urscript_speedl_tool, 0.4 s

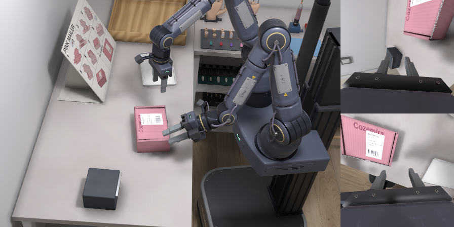R 24 1231 1395, 0 100 0, -45 0 89, 60. L 63 1249 1134, -88 47 -11, 46 88 5, 40. Base. Camera 1393, 4 71 71, 100 -5 0

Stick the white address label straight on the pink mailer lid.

speedl(in_tool([-0.012, 0.029, -0.014, 0.00, 0.00, 0.00]), a=5) # right
rq_move(115) # right
speedl(in_tool([0.000, 0.000, 0.000, 0.00, 0.00, 0.00]), a=5) # left
rq_move(163) # left
set_base([0.000, 0.000, 0.000])
